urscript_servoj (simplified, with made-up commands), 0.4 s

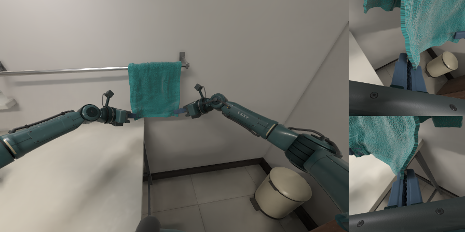R joints 60 35 -60 71 -78 40 -28, 656 -110 950, 49 73 -47, 72 -65 -26, 3. L joints 73 35 -83 73 110 -26 -22, 656 79 947, 51 -71 -49, -69 -68 25, 3. Torso joints 394. Base. Camera 115 -13 1336, 79 -12 -60, -15 -99 0
right: servoj([1.0482, 0.6157, -1.0547, 1.2463, -1.3600, 0.6941, -0.4828])
right: rq_move(248)
left: servoj([1.2668, 0.6193, -1.4554, 1.2798, 1.9285, -0.4604, -0.3771])
left: rq_move(247)
set_torso([0.394])
set_base([0.000, 0.000, 0.0000])

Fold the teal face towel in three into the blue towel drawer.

right: servoj([1.1517, 0.7382, -1.1110, 1.4543, -1.3766, 0.8505, -0.1329])
right: rq_move(251)
left: servoj([1.4799, 0.7299, -1.6163, 1.5136, 1.8569, -0.5651, 0.0576])
left: rq_move(250)
